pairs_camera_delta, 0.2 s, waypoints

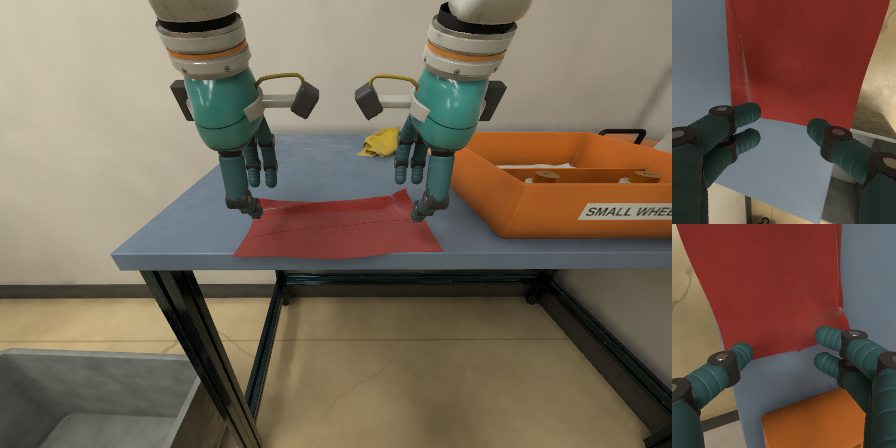R 101 -42 322, 0 60 80, 0 -80 60, 48, tips 0 -33 145, 12 32 147, -12 32 146. L -100 -41 319, -1 60 80, 1 80 -60, 36, tips 0 27 146, 12 -26 147, -12 -26 146. Base. Head 0 32. Camera 200, 0 -85 -53

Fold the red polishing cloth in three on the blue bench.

R: position x=+0 y=+12 z=-13 rotation rx=+5.6 ry=+0.0 rz=+0.0 grip=+1 thumb thumb_x=+0 thumb_y=+0 thumb_z=+0 index index_x=+0 index_y=+0 index_z=+1 middle middle_x=+0 middle_y=+0 middle_z=+1 | L: position x=+0 y=+12 z=-13 rotation rx=+5.5 ry=+0.0 rz=+0.0 thumb thumb_x=+0 thumb_y=+0 thumb_z=+0 index index_x=+0 index_y=+0 index_z=+0 middle middle_x=+0 middle_y=+0 middle_z=+0 | base forward=+0 left=+0 turn_left=+0.0 | head pan=+0.1 tilt=+0.0
